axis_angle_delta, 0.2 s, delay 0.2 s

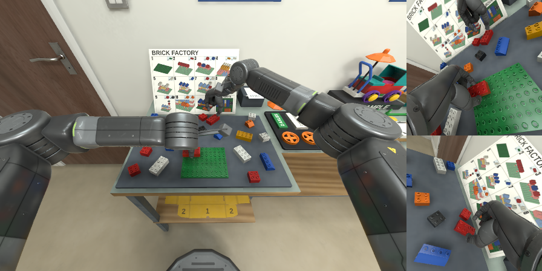R 692 -47 73, 0 0 -100, 70 71 0, 24, tips 15 20 124, 16 74 125, 6 44 74, -10 40 66, -21 39 60. L 491 44 43, 0 0 -100, -99 -15 0, 15, tips 15 -26 124, 16 -68 125, 6 -45 63, -10 -43 56, -22 -42 50. Base. Head 0 34. Camera 184 0 436, 70 0 -72, 0 -100 0

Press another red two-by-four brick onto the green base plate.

right position: 0.0 0.0 -0.1; rotation: -0.65 0.75 -0.07 0.1; gripper: 2.4; thumb: 0.0 0.0 0.0; index: 0.0 0.0 0.0; middle: 0.0 0.0 0.0; ring: 0.0 0.0 0.0; little: 0.0 0.0 0.1
left position: 0.2 0.1 -0.1; rotation: 0.30 0.94 -0.15 0.1; gripper: 0.0; thumb: 0.2 -2.7 -0.9; index: 0.3 2.7 -1.0; middle: 0.0 0.0 0.1; ring: 0.0 0.0 0.1; little: 0.1 0.0 0.0
base: 0.0 0.0 0.0
